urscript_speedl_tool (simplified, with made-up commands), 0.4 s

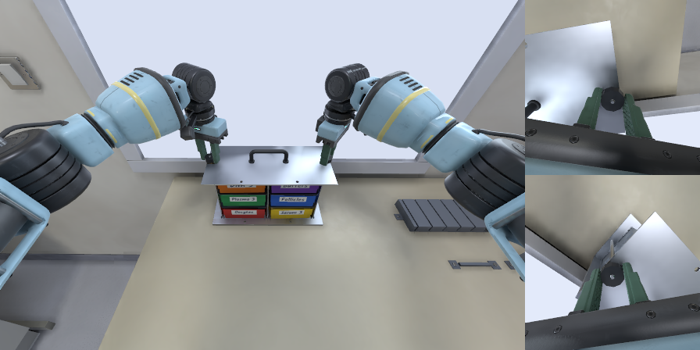R 185 382 468, 0 100 -1, -59 -1 -81, 30. L -151 381 470, 0 100 0, -93 -1 37, 31. Base. Head 0 44. Camera 595, 0 69 72, 100 0 0

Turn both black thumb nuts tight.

right: speedl(in_tool([0.001, -0.001, 0.000, 0.01, 0.01, -0.06]), a=5)
right: rq_move(150)
left: speedl(in_tool([0.000, -0.002, 0.000, 0.00, 0.02, -0.06]), a=5)
left: rq_move(163)
set_base([0.000, 0.000, 0.000])
set_head([0.00, 0.00])
